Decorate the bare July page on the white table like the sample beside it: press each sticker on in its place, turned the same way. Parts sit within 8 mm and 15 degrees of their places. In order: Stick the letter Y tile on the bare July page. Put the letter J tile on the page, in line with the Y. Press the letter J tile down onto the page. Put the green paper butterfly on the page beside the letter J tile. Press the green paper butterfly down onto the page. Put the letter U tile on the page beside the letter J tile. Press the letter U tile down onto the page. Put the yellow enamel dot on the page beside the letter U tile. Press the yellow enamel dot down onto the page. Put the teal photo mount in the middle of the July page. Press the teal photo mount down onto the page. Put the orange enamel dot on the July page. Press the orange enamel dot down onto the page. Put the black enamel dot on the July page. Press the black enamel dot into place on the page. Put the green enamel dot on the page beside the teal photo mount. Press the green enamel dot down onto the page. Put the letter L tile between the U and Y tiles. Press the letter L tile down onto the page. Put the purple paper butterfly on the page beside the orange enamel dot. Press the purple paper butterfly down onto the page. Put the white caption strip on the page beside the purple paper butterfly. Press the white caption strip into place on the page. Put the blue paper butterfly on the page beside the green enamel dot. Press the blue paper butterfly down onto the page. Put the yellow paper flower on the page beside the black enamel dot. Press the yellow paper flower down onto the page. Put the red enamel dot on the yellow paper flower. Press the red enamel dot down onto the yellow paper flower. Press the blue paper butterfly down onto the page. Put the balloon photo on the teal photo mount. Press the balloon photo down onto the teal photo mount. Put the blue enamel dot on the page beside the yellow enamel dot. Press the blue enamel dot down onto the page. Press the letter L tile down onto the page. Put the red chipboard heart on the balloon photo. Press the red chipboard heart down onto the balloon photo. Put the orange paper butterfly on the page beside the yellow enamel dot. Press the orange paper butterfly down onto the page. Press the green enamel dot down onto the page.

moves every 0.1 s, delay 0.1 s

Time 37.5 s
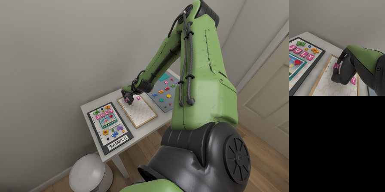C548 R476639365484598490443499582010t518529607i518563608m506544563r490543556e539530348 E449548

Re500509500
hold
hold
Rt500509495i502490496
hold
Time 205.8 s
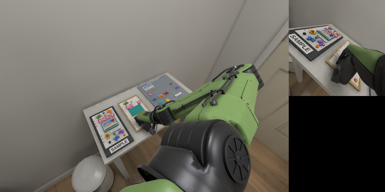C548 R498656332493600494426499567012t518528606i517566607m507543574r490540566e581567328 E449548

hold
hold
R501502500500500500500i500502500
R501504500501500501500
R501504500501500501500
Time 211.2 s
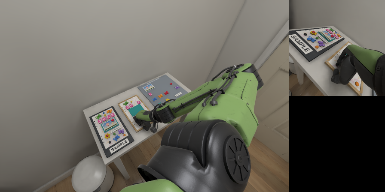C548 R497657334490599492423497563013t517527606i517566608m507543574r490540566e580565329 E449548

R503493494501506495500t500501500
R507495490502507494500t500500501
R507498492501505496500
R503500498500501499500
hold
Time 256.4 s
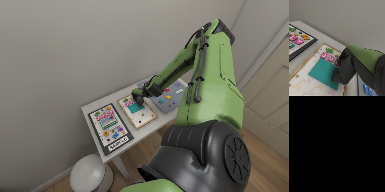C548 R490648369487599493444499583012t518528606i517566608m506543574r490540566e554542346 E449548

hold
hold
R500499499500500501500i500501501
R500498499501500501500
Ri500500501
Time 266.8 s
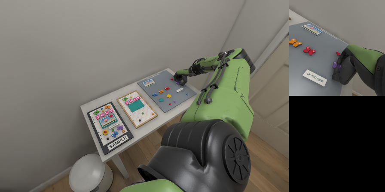C548 R562646411491599494444500583005t518532606i518561608m506543569r490540562e574559335 E449548

Rt500503498i501495498m500500497r500500497
Rm500500497r500501497
R500495499m500500497r500501497e500495500
R500487499m500500497e500487500
R500479499e500480500
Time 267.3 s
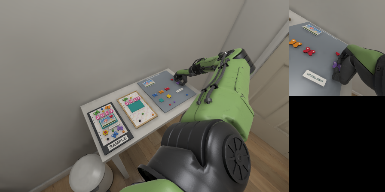C548 R562646410491599494444500583005t518532606i518561608m506543565r490541557e574560335 E449548

R499476499m500501498r500501499e500477500
R499477499e500478500
R500483499e500483500
R500492500
R500499500
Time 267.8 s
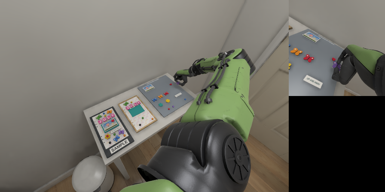C548 R562647410491599494444500583005t518532606i518561608m506544563r490542556e574559335 E449548

hold
hold
hold
R495501503502502499500
R489505507504504498500
R482508508506505497500
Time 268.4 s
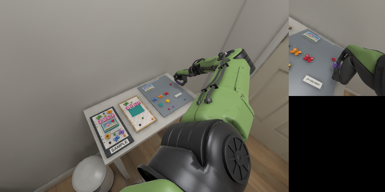C548 R560647412492600496446499584005t518532606i518561608m506544563r490542556e574559335 E449548

R477510508508507496500
R473510506509509495500
R471509502509510496500
R469507497510510496500
R469504492510510496500
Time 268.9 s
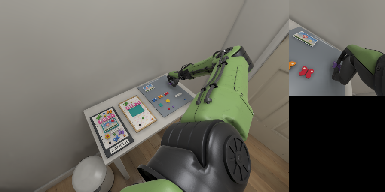C548 R547652415500599512459489591005t518532606i518561608m506544563r490542556e572557337 E449548

R470502485509511497500i501494497m500501500r500501500
R472500478508510498500t500505498i501493496
R473499469507509498500t500506497i502492495
R475499460505509499500t500507497i502491495
R477499454502508500500t500508496
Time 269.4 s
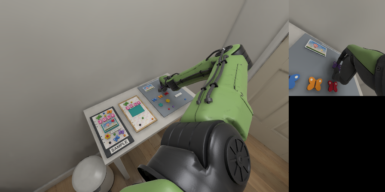C548 R531653403508596526475477594006t518532606i518561608m506545563r490543556e572557337 E449548

R480499451500506502500t501509495i502489494
R482500450498505503500e504504497
R483500450496504504500t500509495e500500500
R483500450494502505500e499499501
R483500450493501507500e501501499
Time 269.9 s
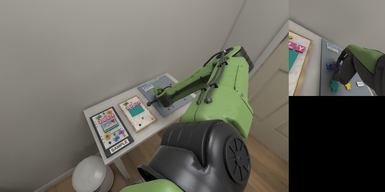C548 R520652376505597523486478597006t518532607i519560608m506545563r490543556e573558336 E449548

R482502451491500509500e502502498
R482503454489499510500
R485505464489498510500
R487506475490498508500e504503496
R491505486493498506500
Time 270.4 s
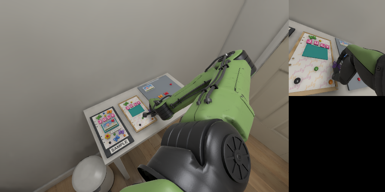C548 R511654353489599505488493599006t518532607i519560608m506545563r490543556e576561333 E449548

R495505493496498503500
R498506498497499502500
R500506500498499503500
R500505500498499502500
R500503500499499501500t501507497i501492496
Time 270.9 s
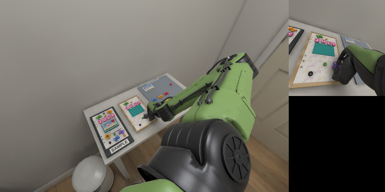C548 R509656350483598498486499599006t518532607i519560608m506545563r490543556e578563332 E449548

R499502500t500502499i500497499
Rt500499500i500501500
Rt500498500i500502500
R500500500t500496501i500504500
Rt500497500m500499503r500499502
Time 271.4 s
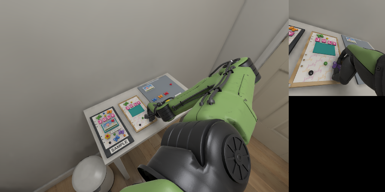C548 R509657350482598497485500599008t517531607i519562608m506545563r490543556e579564331 E449548

Ri499502500m500499506r500498506
Ri499501500m500500506r500497507
Rm500500506r500498506
R500498500t500501500m500499505r500499504
R500496498501501498500t500499500i500501500m500499504
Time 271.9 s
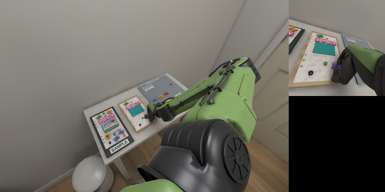C548 R509657350482598498485500599011t518528607i518565608m506544571r490540564e578563331 E449548

R501495490500500497500
R502496484499498496500
R502499488m500500501
Rr500500501
hold
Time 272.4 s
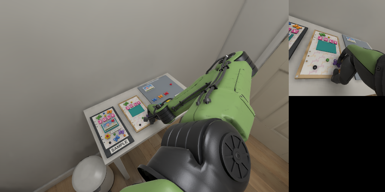C548 R510656345487599497484501599012t518527607i518566608m506543574r490540565e577561333 E449548

R500500500500499500500
hold
R500500500
hold
R500501500
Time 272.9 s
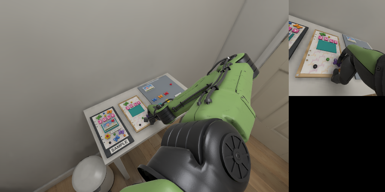C548 R510656345487599497483501599012t518527607i518566608m506543574r490540566e577561333 E449548

R499502499499499501500
R499503499498499501500
R500503500498499501500
R500502500499499500500
hold
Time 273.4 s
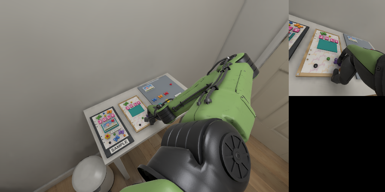C548 R509657345486599495482503598012t518527607i518565607m506543574r490540566e577561333 E449548

hold
R500499500500500500500
R500498500501501500500
hold
hold
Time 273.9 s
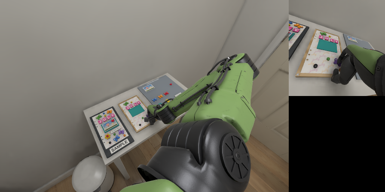C548 R510656345486599496482502598012t518527607i518566608m506543574r490540566e577561333 E449548

R500501499499499500500
R500502500
R500502500499499500500
hold
R500499500500501500500
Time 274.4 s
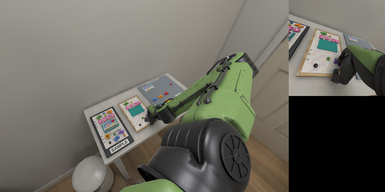C548 R509657345486599495481503598012t518527607i518566607m506543574r490540566e577561333 E449548

R500498500501501500500
hold
hold
R500501500499500500500
R500502500499499500500
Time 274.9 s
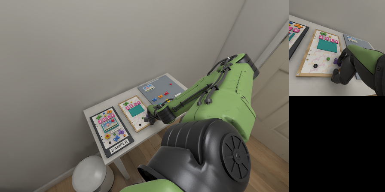C548 R509657345486599495482502598012t518527607i518566608m506543574r490540566e576561333 E449548

R500502500499499500500
hold
R500499499501501500500
R500496499
R500496500501501499500e498498502
